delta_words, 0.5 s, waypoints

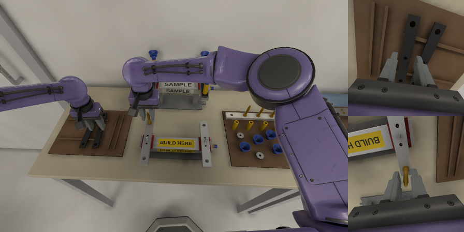R -99 498 380, 0 100 0, -100 0 4, 24. L -319 562 377, 0 100 0, -100 0 -5, 37. Base. Camera 1464, 0 79 61, 100 0 0

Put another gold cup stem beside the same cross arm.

R right 55 up 62 near 7 L right 0 B500500500
